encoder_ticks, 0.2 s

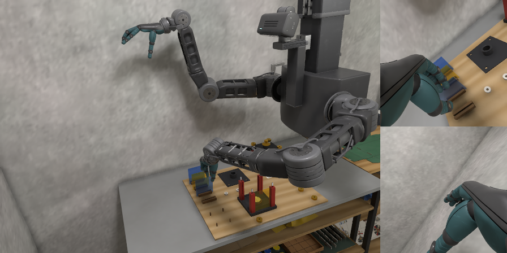R joints 88 13 -9 81 10 -94 8, 666 -286 709, 59 -6 -80, 80 -7 59, 96, tips 15 -12 123, 21 106 124, 4 106 125, -13 107 122. L joints 83 24 -98 95 98 -43 -31, 467 -73 145, 5 -3 -100, 7 100 -3, 25, tips 15 -27 124, 24 -66 125, 6 -67 125, -10 -40 66. Torso joints 357. Base. Camera 808 879 830, -25 -88 -39, -94 31 -10
3051,2199,1940,2967,2166,977,2136,96,15,-12,123,21,106,124,4,106,125,-13,107,122,2988,2326,930,3132,3168,1555,1697,25,15,-27,124,24,-66,125,6,-67,125,-10,-40,66,357,0,0,2048

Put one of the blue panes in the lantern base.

3050,2199,1940,2968,2166,977,2136,96,15,-12,123,21,106,124,4,106,125,-13,107,122,2974,2232,945,3029,3187,1523,1685,26,15,-26,124,24,-67,125,6,-67,125,-10,-41,65,357,0,0,2048
